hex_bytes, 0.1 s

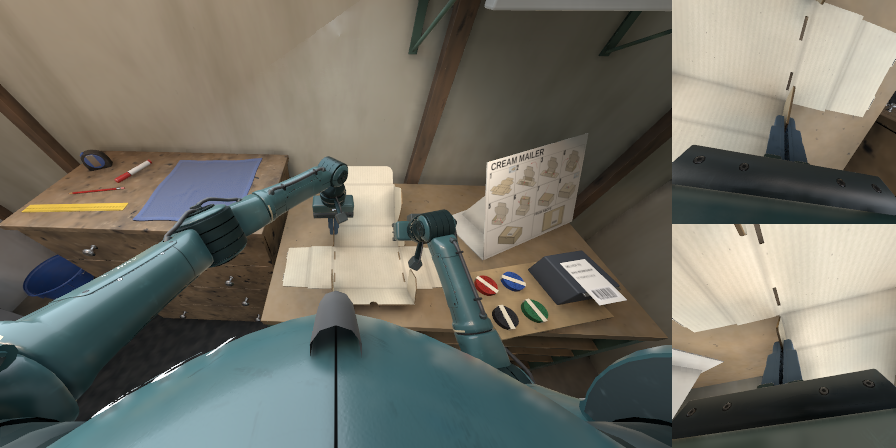R 205 531 422, -2 84 55, -100 -2 -1, 2. L -7 533 444, 1 100 -4, -100 1 -2, 2. Base. Head 0 49. Camera 604, 0 75 66, 100 0 0

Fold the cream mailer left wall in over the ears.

800800800800800800B2C800800800800800800FE1800800800800800
